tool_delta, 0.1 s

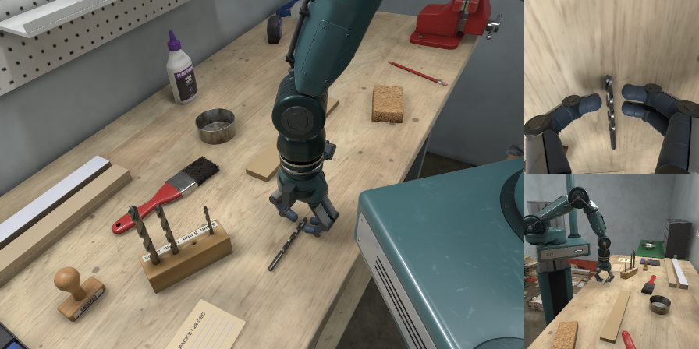R 27 484 400, 0 100 0, 83 0 -56, 17, tips 0 -16 108, 10 15 109, -10 15 109. Camera 494, -5 68 73, 100 8 0

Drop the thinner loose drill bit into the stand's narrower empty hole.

R501501506500500501499t500500500i500500500m500500500
